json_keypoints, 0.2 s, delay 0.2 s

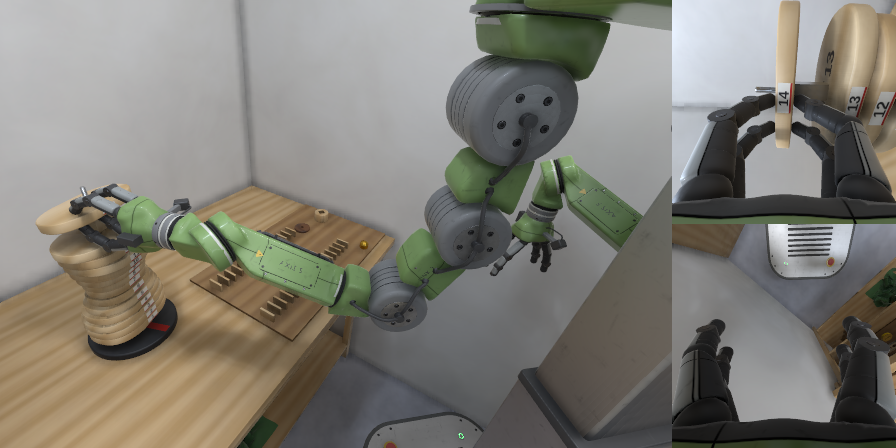R 260 -141 147, 0 0 -100, 0 100 0, 126, tips 18 -74 147, 18 74 147, -18 74 147, -18 -74 147. L 266 787 329, 44 90 -3, 0 -3 -100, 17, tips 18 17 146, 18 -16 146, -18 -17 146, -18 17 146. Base. Camera -273 480 637, 82 -20 -53, -19 -98 8
{"right": {"points": [260.1, -140.8, 267.2, 260.1, -213.9, 147.2, 260.2, -67.8, 147.1], "thumb": [18.4, -73.8, 146.7], "index": [18.4, 73.7, 146.7], "middle": [-18.4, 73.7, 146.7], "ring": [-18.4, -73.7, 146.7]}, "left": {"points": [213.5, 679.1, 332.3, 266.2, 786.3, 310.3, 266.4, 787.3, 347.5], "thumb": [18.5, 17.0, 145.8], "index": [18.4, -16.2, 146.3], "middle": [-18.4, -16.6, 146.2], "ring": [-18.4, 16.6, 145.9]}, "base": [0.0, 0.0, 0.000]}

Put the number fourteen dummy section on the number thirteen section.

{"left": {"points": [213.3, 677.7, 331.8, 266.0, 784.9, 308.4, 266.2, 786.0, 348.4], "thumb": [18.5, 18.4, 145.2], "index": [18.4, -17.2, 145.8], "middle": [-18.4, -17.6, 145.7], "ring": [-18.4, 17.2, 145.2]}, "base": [0.1, 0.1, 0.000]}
